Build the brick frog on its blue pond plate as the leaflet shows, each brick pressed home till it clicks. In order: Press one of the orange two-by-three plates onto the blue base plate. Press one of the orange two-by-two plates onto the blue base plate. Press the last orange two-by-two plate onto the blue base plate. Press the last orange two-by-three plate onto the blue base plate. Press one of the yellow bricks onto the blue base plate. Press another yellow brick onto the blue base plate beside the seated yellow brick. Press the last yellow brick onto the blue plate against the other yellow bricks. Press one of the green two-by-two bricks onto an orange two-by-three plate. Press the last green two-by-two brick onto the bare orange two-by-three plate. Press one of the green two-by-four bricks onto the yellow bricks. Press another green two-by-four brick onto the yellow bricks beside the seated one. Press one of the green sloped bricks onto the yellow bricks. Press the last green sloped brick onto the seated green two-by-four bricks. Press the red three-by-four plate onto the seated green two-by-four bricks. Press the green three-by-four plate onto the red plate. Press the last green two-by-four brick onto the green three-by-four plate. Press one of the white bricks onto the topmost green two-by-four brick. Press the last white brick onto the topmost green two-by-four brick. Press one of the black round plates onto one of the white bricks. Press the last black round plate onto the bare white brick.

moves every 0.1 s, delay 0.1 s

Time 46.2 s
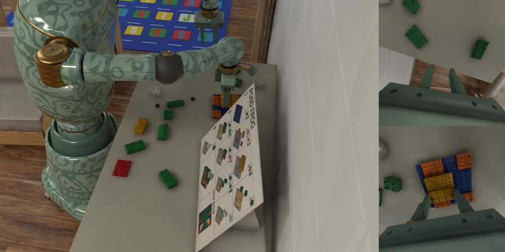C546 R531755534499600501495501400057e480683485 L516739598500600500400500505035e478682658

R500505497
R499508498
R499512498500500500500
R500514498
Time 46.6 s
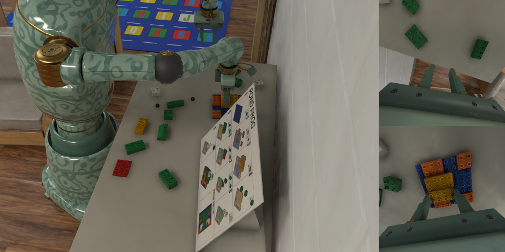C546 R531755534500600501495501400057e480683485 L516739598500600500400500505035e478682658

R500517498
R500520498
hold
R500519498
